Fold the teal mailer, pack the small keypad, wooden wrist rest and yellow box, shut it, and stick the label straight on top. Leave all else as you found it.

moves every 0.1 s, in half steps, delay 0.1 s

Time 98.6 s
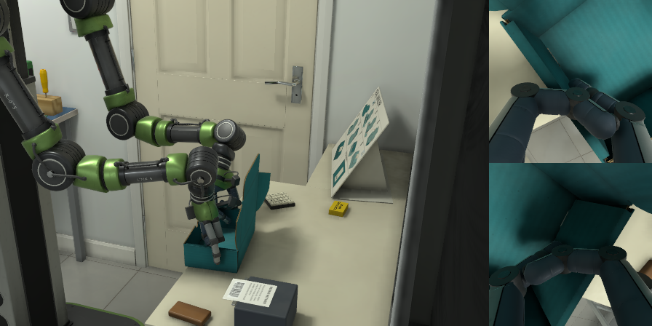C523 R482691546525593472538464415003t500486645i512478598m488534651e389635553 L489692593525595479421507439000t500506643i512517585m488488646e411639650

Rt500520490m500523498
Rt500512494m500523497
Rt500503499m500522495
Rt500493503m500518495
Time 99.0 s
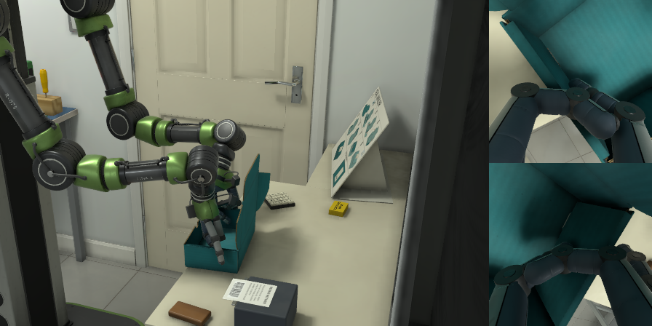C523 R483690546525592472538464415009t500494641i512478598m488562650e389635553 L489692592525595479421507439000t500506643i512517585m488488646e411639650

Rt500484506m500514496
Rt500477507m500511496
Rt500476506m500509497
Rm500509496
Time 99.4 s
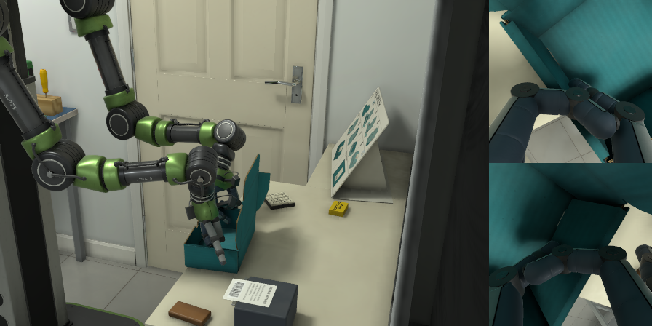C523 R482690545525592471537463415035t500477648i512478598m488580644e389635553 L489692592525595479421507439000t500506643i512517585m488488646e411639650

Rt500499500m500507496
Rt500513497m500505497
Rt500516497
R501498504t500512497
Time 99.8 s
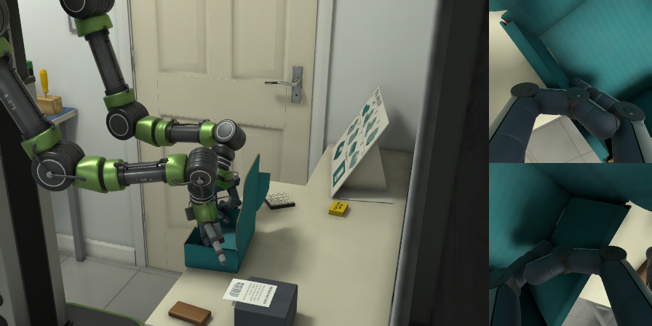C523 R482691544525592471537463415042t500474648i512478598m488588640e389635553 L489692592525595479421507439000t500506643i512517585m488488646e411639650

R500496503t500517494m500501499
Rt500522491
R500498500t500524489
Rt500521490
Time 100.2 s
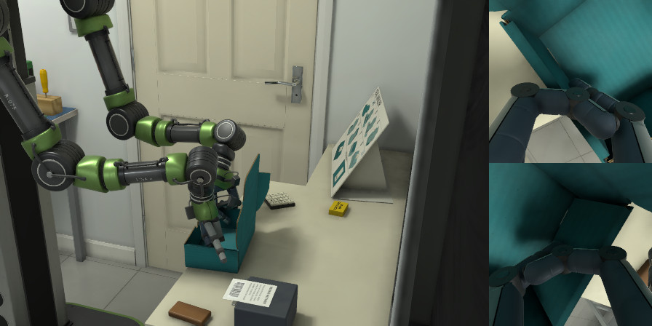C523 R482690546525592471538463415031t500486644i512478598m488589639e389635553 L489692592525595479421507439000t500506643i512517585m488488646e411639650

Rt500516493
Rt500508498
R496506498492500503500t500498504
R490516510479500505500t500487507
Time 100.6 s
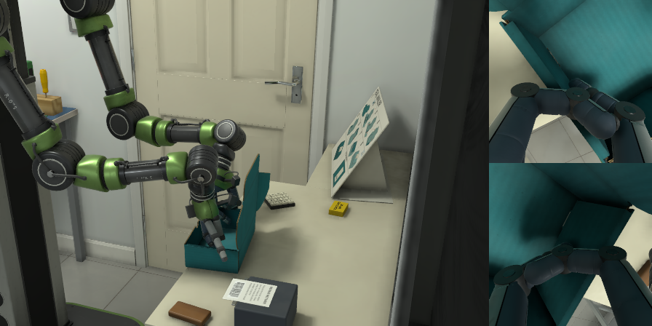C523 R482690546525592471538463415022t500495641i512478598m488590639e389635553 L489692592525595479421507439000t500506643i512517585m488488646e411639650

R486526522467500509500t500478508
R487528529461500511500t500472506
R491518526461500508500t500484502
R493512510470500507500t500493499 L497524507
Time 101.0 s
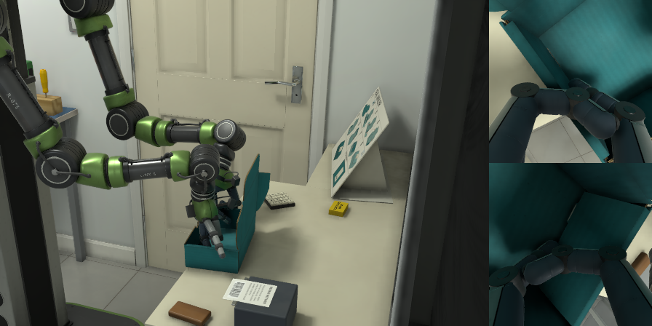C523 R481692549521587455539450423039t500478648i512478598m488590639e389635557 L489692592525595479421507439000t500506643i512517585m488488646e411639650

R491512494479500505500t500498497 L499524508
R490508483485500506500t500501496 L498524511
R490504475488500504500t500505496 L499524513
R491500474491500504500t500508498 L499524516
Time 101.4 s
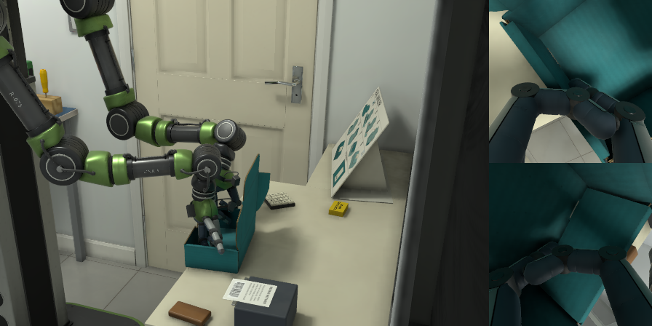C523 R479694548519581444541442430036t500481644i512478598m488590639e390634559 L489692592525595479421507439000t500506643i512517585m488488646e411639650

R493498473494500502500t500511500 L500524517
R491498467t500511503 L498524518i500503504
R489500464t500510503 L500524520i500504503
Rt500512502 Li500504503
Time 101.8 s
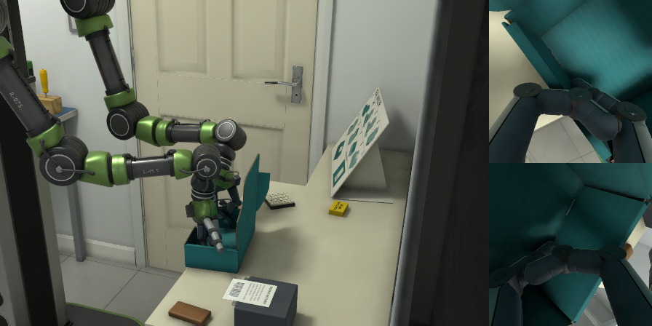C523 R479692547519580443541441431039t500478648i512478598m488590639e390634559 L490692593525594479421507439000t500508644i512518584m488491646e411639650

Rt500519497
Rt500523492 L496524518i500502506
Rt500519491 Li500500509
Rt500509493
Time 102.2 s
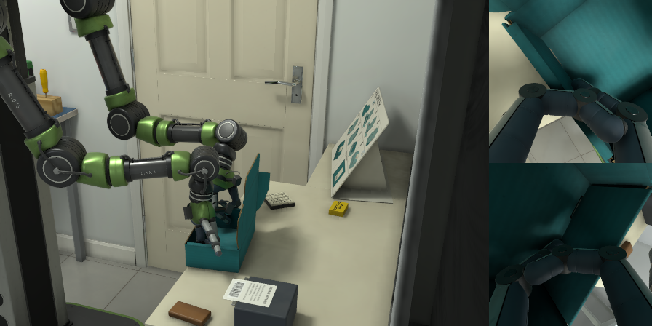C523 R478693544519580443541441431031t500486648i512478598m488590639e389635559 L490692593524595479421507439000t500509644i512520584m488491646e411639650

Rt500502494
Rt500499495
Rt500498497m500496502
R497502490t500509500m500486507
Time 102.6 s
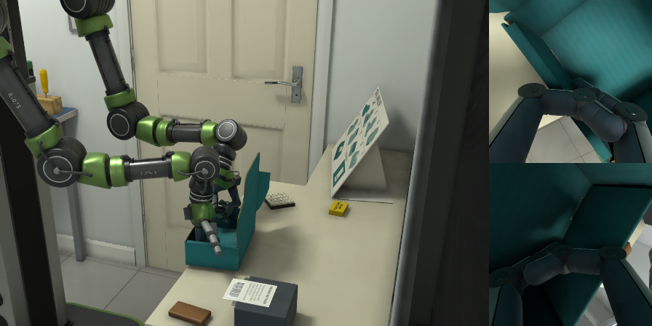C523 R478693543519579442541440431033t500484643i512478597m488589639e389635559 L490692593525594478421507439000t500509644i512520584m488491646e411639650

Rt500518496i500501500
Rt500518496m500478509
Rt500516495i500501500m500478507
Rm500477506
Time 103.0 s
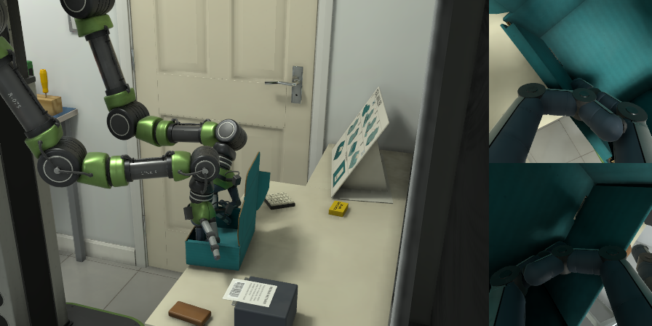C523 R478693544519579442542440432018t500489643i512479597m488571648e389635559 L490692593525594478421507439000t500509644i512520584m488491646e411639650

Ri500500501m500477504
Ri500499501m500477502
Rm500477501
Ri500499500m500477499
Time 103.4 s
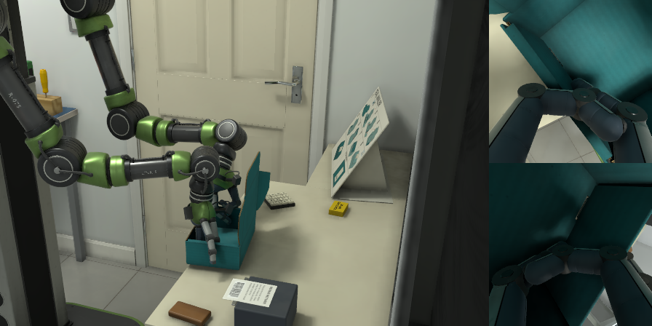C523 R478693544519579442542440432003t500491643i512478598m488542653e389635559 L490692593525594478421507439000t500509644i512520584m488491646e411639650

Rm500478497
Ri500500499m500478495
Rm500478494
Rm500479493
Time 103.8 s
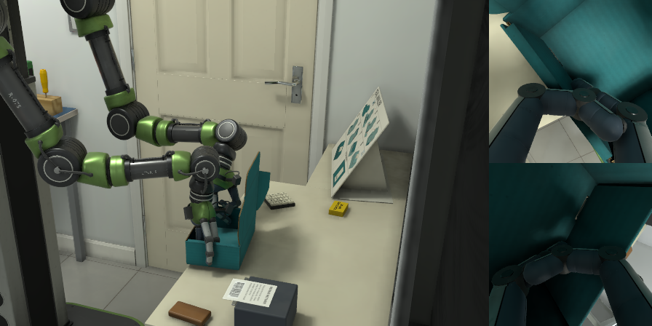C523 R478693544519580442542440431000t500490643i512478598m488518650e389635559 L490692593525594478421507439000t500509644i512520584m488491646e411639650

Rm500480492
R498504487i500501500m500480491 L495524513
R498508494498502501500i500502501m500480491 L495524511
R500512500500502500500i500503502m500481490 L495524506
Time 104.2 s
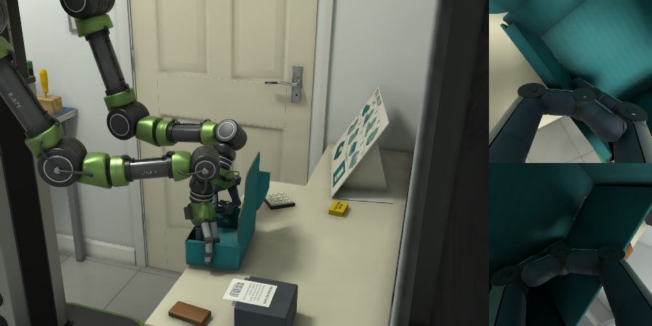C523 R478693544518580443542441431000t500489644i512478596m488510646e389635558 L490692593525594478421507439000t500509644i512520584m488491646e411639650

R500516507502500499500i500503503m500481490 L494524505
R503514510502500499500 L494524502
R501510509 Li500500509
R501506509i500499500 Li500499510
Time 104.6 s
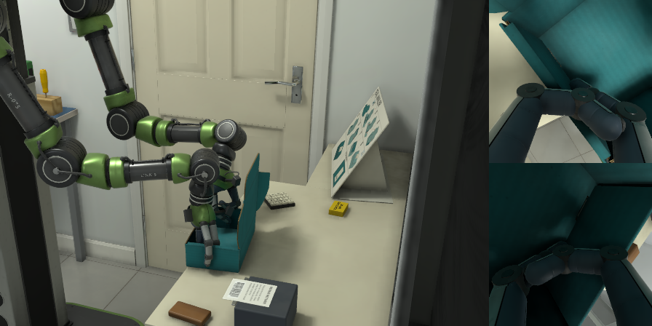C523 R478695544518582446541443428000t500491643i512479598m488512646e389635558 L489692593525595480421507439000t500507643i512520585m488489646e411639650

Ri500498500 Li500498511
Ri500497499
Ri500497499 Li500497512
Rt500498499i500498498m500495497 Li500496513
Rt500490500i500501500m500510500
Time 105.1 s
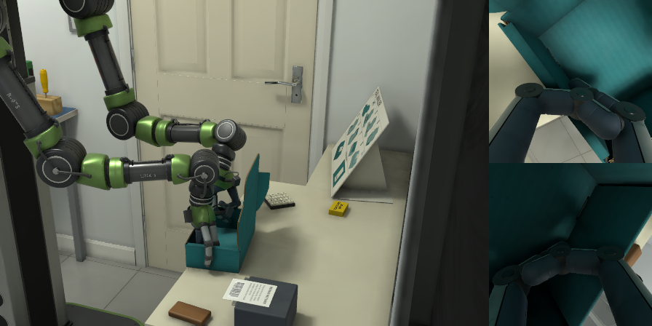C523 R478695544518582446541444428000t500491643i512476597m488512646e389635558 L489692592525595480421508439000t500506643i512519585m488488646e411639650

Rt500485500m500511499
Rt500482501m500511499
Rt500480504m500508500
Rt500482506m500502501
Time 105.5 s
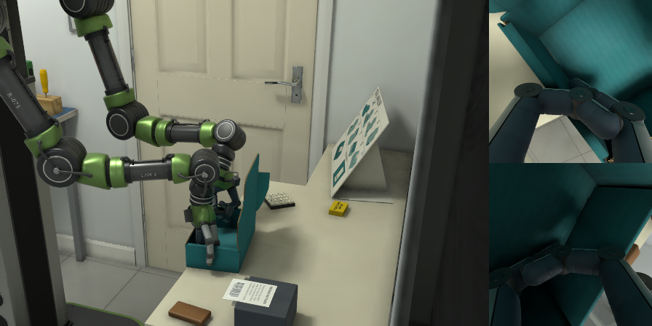C523 R478695545519581445541442429000t500484640i512478597m488523645e390635558 L489692592525595480421508439000t500506643i512519585m488488646e411639650

Rt500490506m500494502
Rt500492506m500492501
Rm500490500
Rm500485498
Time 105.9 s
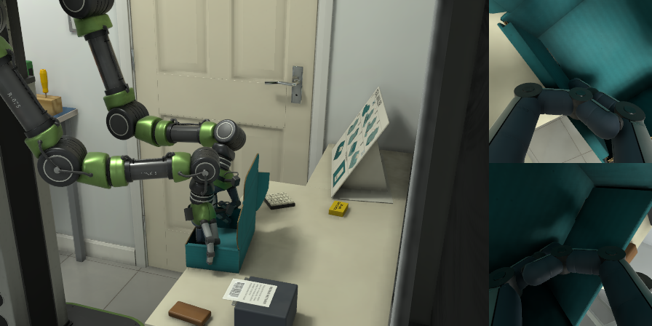C523 R478694545519581444541442430000t500484644i512478597m488523647e390634559 L489692592525595480421508439000t500506643i512519585m488488646e411639650

Rm500485497
hold
Rm501488497
Rm501489497
hold
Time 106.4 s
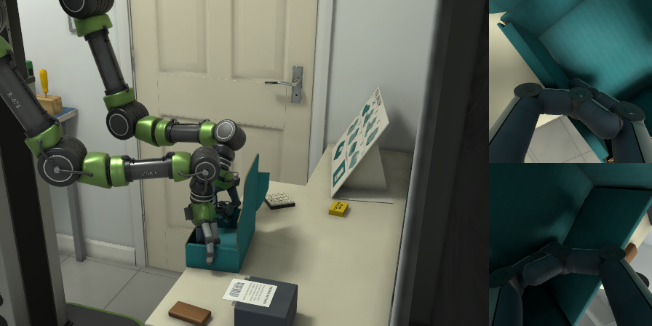C523 R478694545518581445541443429000t500483644i512478597m488520647e390634558 L489692592525595480421508439000t500506643i512519585m488488646e411639650

R500508500503498498500
R503496498514496495500 L498524504
R504486495525494494500 L497524502
R504482495536496492500
R504482495540498491500t500495502m501495498
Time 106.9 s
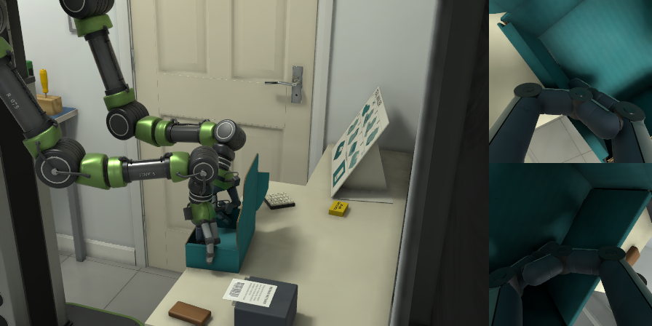C523 R479693545521585451541447426000t500479646i512478597m488515646e389635557 L489692592525595480421508439000t500506643i512519585m488488646e411639650

R504484495543498491500t500495502m500495498
R503486493545500490500t500497502
R503490493545500490500
R501492492545500490500i500501501
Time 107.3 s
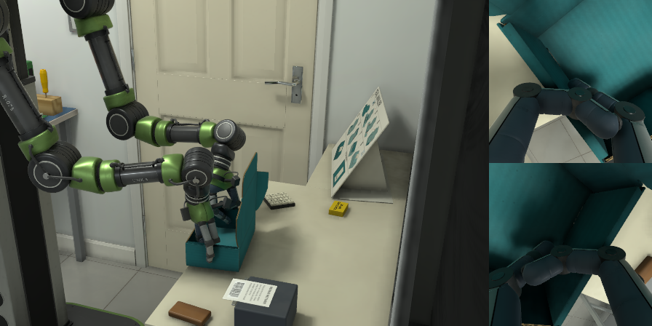C523 R479691544526593473540465416005t500473649i512478597m488513646e386636553 L489692592525595480421508439000t500506643i512518586m488488646e411639650

R503496490543500491500i500502501
R502498489543500491500i500503503
R502500489545500490500i500504504
R503506490539500492500i500504506
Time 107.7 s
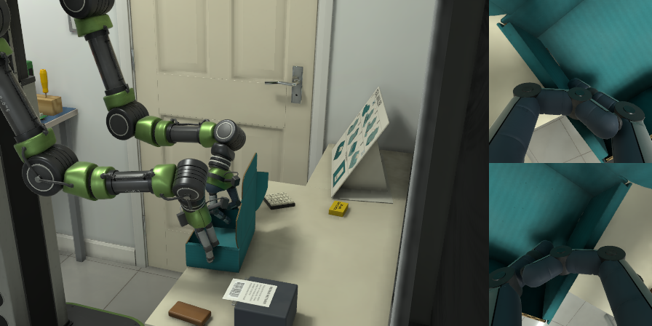C523 R480690543531595498539485409006t500472649i512478596m488512645e385636548 L489692592525595480421508439000t500505643i512518586m488487646e411639650

R503518493
R500532497
R499542498503500500500i500499502
R497546500i500499506
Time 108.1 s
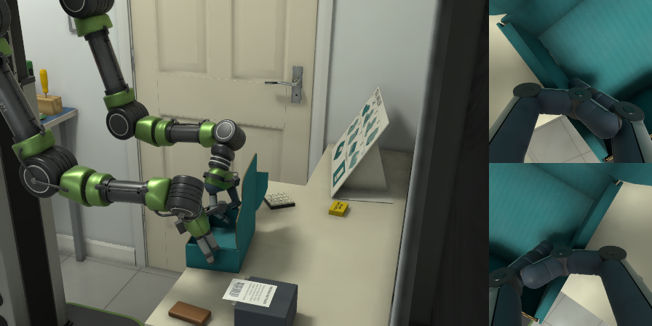C523 R480690543535593514538499408005t500472649i512478594m488511644e386635545 L489692592525595480421508439000t500505643i512518586m488487646e411639650

R496548501i500501508
R492548503i500505513
Ri500507515
hold
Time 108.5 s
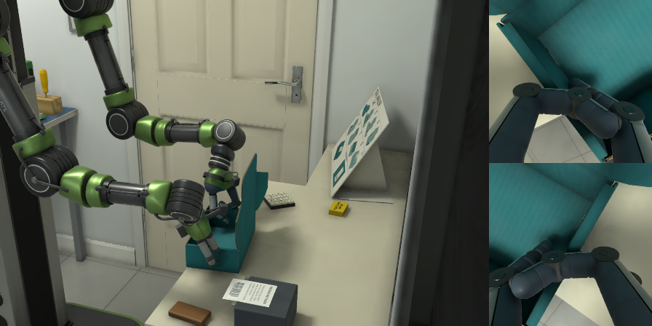C523 R481691542536592515538500408002t500472649i512475588m488508643e387635544 L489692592525595480421508439000t500505643i512518586m488487646e411638649

hold
Rt500524493i500506515m500500503
Rt500530489
Rt500529488m500492498
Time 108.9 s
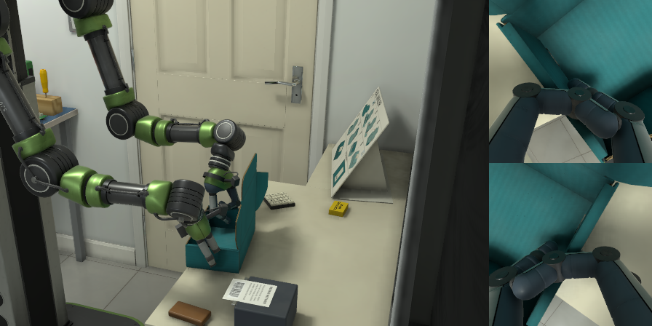C523 R481691542536592514539499408000t500484647i512476587m488508645e387635544 L489692592525595480421508439000t500505643i512518586m488487647e411639649

Rt500527484i500506515m500484491
Rt500526484i500506515
Ri500507515
Rt500525484
Ri500506515
Ri500506515
hold
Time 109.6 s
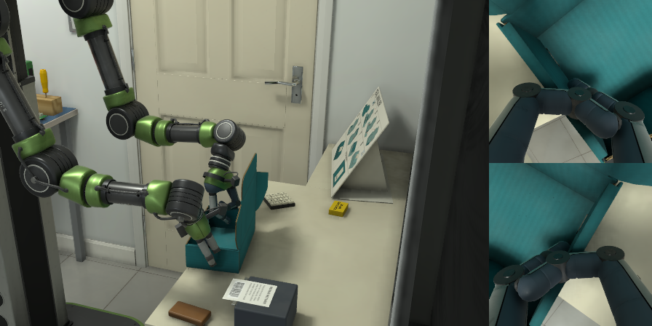C523 R481692543536592514539499408000t500492644i512479586m488510645e386635545 L489692592525595480421508439000t500505643i512518586m488487647e411639649

hold
R497520502 L498510501
R501500504 L500498500
R508496501501504504500 L512494496501504502500
R514496499500508503500 L525494494500510500500
R516498496500512500500i500499507 L535496490500512500500
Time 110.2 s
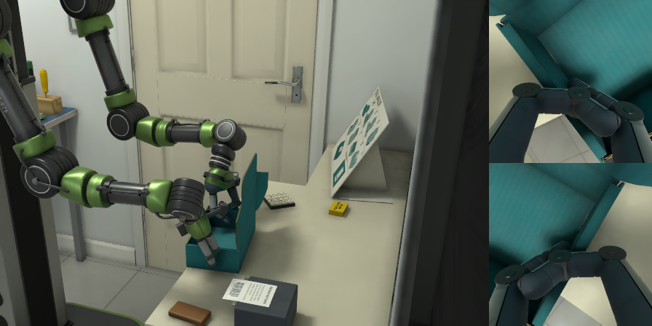C523 R481691543535593514538500407000t500493643i512480587m488512646e386636545 L489692592524595481421508439000t500505643i512518587m488486647e411639649

R515500497500512500500 L537498490498514501500
R514500495500512500500 L536498489498514501500
R514500495500512500500 L535498490498514501500
R510500497i500500508 L524498492
